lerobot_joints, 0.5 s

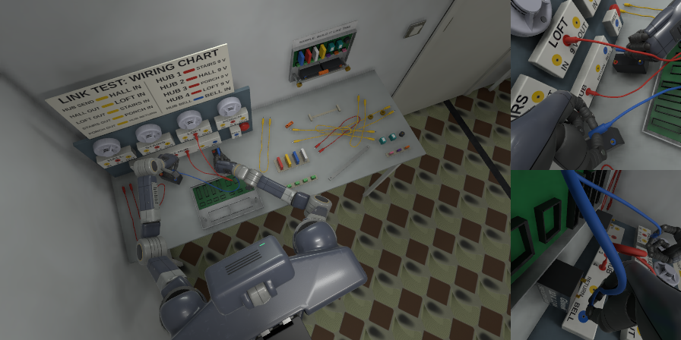R joints 42 37 -84 70 23 -4 -63, 658 -103 87, 93 -15 -34, 16 99 -1, 0, tips 14 37 124, 16 54 126, 7 45 63, -10 42 57, -22 41 52. L joints 13 63 -43 50 50 -77 -27, 648 114 162, -13 12 -98, -69 70 18, 0, tips 18 -36 106, 19 -56 108, 6 -45 63, -10 -43 55, -22 -42 50. Torso joints 693. Base. Camera 25 -14 1474, 33 -14 -93, -46 -89 -3
{"right_j1.pos": 41.9, "right_j2.pos": 37.3, "right_j3.pos": -83.6, "right_j4.pos": 69.6, "right_j5.pos": 22.9, "right_j6.pos": -3.8, "right_j7.pos": -63.0, "right_grip.pos": 0, "right_thumb_x.pos": 14.5, "right_thumb_y.pos": 37.1, "right_thumb_z.pos": 124.1, "right_index_x.pos": 16.4, "right_index_y.pos": 54.0, "right_index_z.pos": 126.2, "right_middle_x.pos": 6.6, "right_middle_y.pos": 45.1, "right_middle_z.pos": 63.3, "right_ring_x.pos": -9.8, "right_ring_y.pos": 42.3, "right_ring_z.pos": 56.7, "right_little_x.pos": -21.9, "right_little_y.pos": 41.2, "right_little_z.pos": 51.7, "left_j1.pos": 13.4, "left_j2.pos": 62.8, "left_j3.pos": -43.1, "left_j4.pos": 49.7, "left_j5.pos": 50.3, "left_j6.pos": -77.2, "left_j7.pos": -26.6, "left_grip.pos": 0, "left_thumb_x.pos": 18.3, "left_thumb_y.pos": -35.7, "left_thumb_z.pos": 105.7, "left_index_x.pos": 18.6, "left_index_y.pos": -56.0, "left_index_z.pos": 107.8, "left_middle_x.pos": 6.3, "left_middle_y.pos": -45.1, "left_middle_z.pos": 62.9, "left_ring_x.pos": -10.0, "left_ring_y.pos": -43.5, "left_ring_z.pos": 55.4, "left_little_x.pos": -21.9, "left_little_y.pos": -41.7, "left_little_z.pos": 50.4, "t1.pos": 692.6, "forward.pos": 0.0, "left.pos": 0.0, "turn_left.pos": 0.0}

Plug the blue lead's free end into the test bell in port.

{"right_j1.pos": 39.2, "right_j2.pos": 52.2, "right_j3.pos": -97.4, "right_j4.pos": 64.4, "right_j5.pos": 33.5, "right_j6.pos": 2.8, "right_j7.pos": -53.4, "right_grip.pos": 0, "right_thumb_x.pos": 16.0, "right_thumb_y.pos": 46.2, "right_thumb_z.pos": 121.3, "right_index_x.pos": 17.9, "right_index_y.pos": 44.6, "right_index_z.pos": 123.1, "right_middle_x.pos": 6.6, "right_middle_y.pos": 45.2, "right_middle_z.pos": 63.2, "right_ring_x.pos": -9.9, "right_ring_y.pos": 42.5, "right_ring_z.pos": 56.5, "right_little_x.pos": -21.3, "right_little_y.pos": 40.4, "right_little_z.pos": 52.4, "left_j1.pos": 13.5, "left_j2.pos": 62.8, "left_j3.pos": -43.1, "left_j4.pos": 49.7, "left_j5.pos": 50.3, "left_j6.pos": -77.2, "left_j7.pos": -26.6, "left_grip.pos": 0, "left_thumb_x.pos": 18.8, "left_thumb_y.pos": -46.6, "left_thumb_z.pos": 99.7, "left_index_x.pos": 21.3, "left_index_y.pos": -44.9, "left_index_z.pos": 100.7, "left_middle_x.pos": 6.3, "left_middle_y.pos": -44.6, "left_middle_z.pos": 62.9, "left_ring_x.pos": -10.1, "left_ring_y.pos": -42.9, "left_ring_z.pos": 55.6, "left_little_x.pos": -21.4, "left_little_y.pos": -41.3, "left_little_z.pos": 50.7, "t1.pos": 692.5, "forward.pos": 0.0, "left.pos": 0.1, "turn_left.pos": 0.0}
